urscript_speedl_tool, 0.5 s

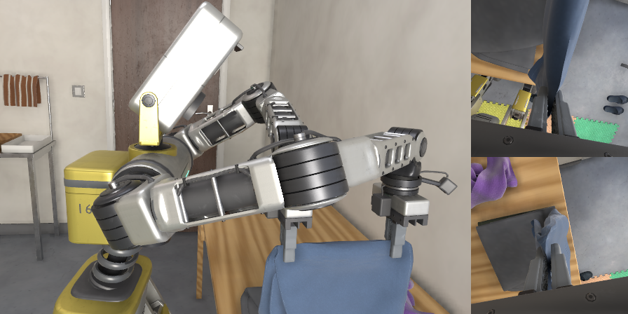R 325 327 629, 6 100 -1, 15 -2 -99, 7. L 113 328 598, 5 100 -1, 15 -2 -99, 7. Base. Camera 1363, 1 24 97, 100 -5 0

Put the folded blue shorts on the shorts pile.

speedl(in_tool([-0.002, -0.040, 0.048, -0.04, 0.00, -0.01]), a=5) # right
rq_move(246) # right
speedl(in_tool([-0.003, -0.038, 0.047, -0.05, 0.00, 0.00]), a=5) # left
rq_move(243) # left
set_base([0.000, 0.000, 0.000])
